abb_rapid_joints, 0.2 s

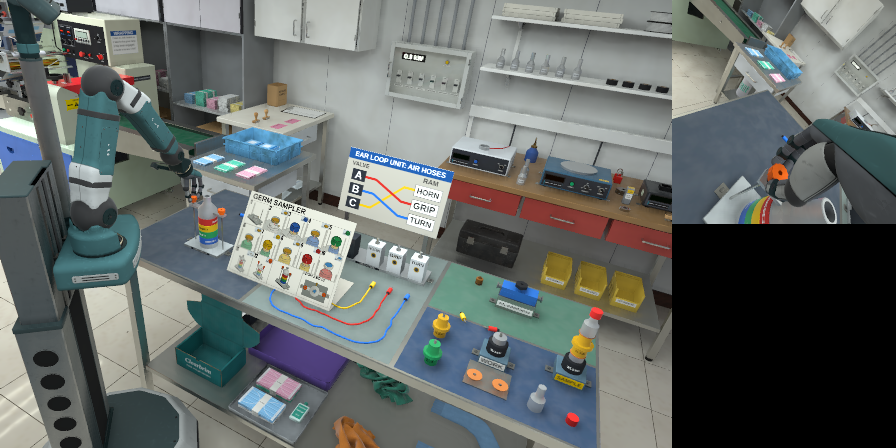R joints -54 10 133 0 0, 318 375 1045, 1 1 -100, 59 81 1, 18, tips 15 27 124, 24 59 126, 6 62 124. Torso joints 701. Base. Camera 335 -1233 1786, 29 83 -47, 95 -29 9
MoveAbsJ [-53.6,10.1,132.8,-0.4,-0.1], vmax, fine, tool0;
g_MoveTo 18.2;
Set_thumb [14.7,27.2,124.4];
Set_index [24.4,59.1,125.9];
Set_middle [6.2,61.6,124.4];
Set_torso [701.2];
Set_base [0.0,0.0,0.0];

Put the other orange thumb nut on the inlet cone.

MoveAbsJ [-53.5,10.8,132.7,-0.6,-0.2], vmax, fine, tool0;
g_MoveTo 3.3;
Set_thumb [16.9,43.7,120.2];
Set_index [22.1,49.9,123.6];
Set_middle [6.3,55.0,122.2];
